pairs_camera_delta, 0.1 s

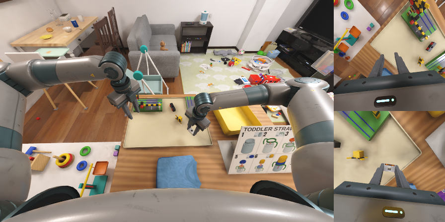R 154 121 682, -1 60 80, 61 64 -48, 39. L -168 12 563, 0 60 80, 56 -66 49, 39. Camera 696, 0 -60 -80

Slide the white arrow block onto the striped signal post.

R: position x=+14 y=-52 z=-31 rotation rx=-0.1 ry=+6.1 rz=+7.2 grip=-39 | L: position x=+0 y=+0 z=+0
